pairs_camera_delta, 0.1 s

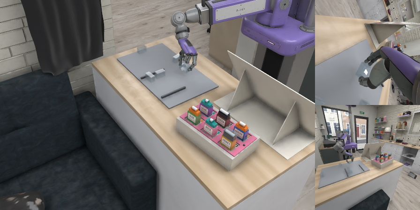R 142 -195 1645, -25 86 45, 74 47 -49, 45, tips 16 15 122, 24 75 123, 6 75 123, -8 28 67, -17 31 59. Base. Camera 1869, 1 -76 -65

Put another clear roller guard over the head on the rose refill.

position x=-6 y=+2 z=-7 rotation rx=+0.9 ry=+7.9 rz=+5.4 grip=-15 thumb thumb_x=+0 thumb_y=+9 thumb_z=-2 index index_x=+0 index_y=-4 index_z=+0 middle middle_x=+0 middle_y=-5 middle_z=-1 ring ring_x=+0 ring_y=+0 ring_z=-2 little little_x=+0 little_y=+0 little_z=+1 | base forward=+0 left=+0 turn_left=+0.0
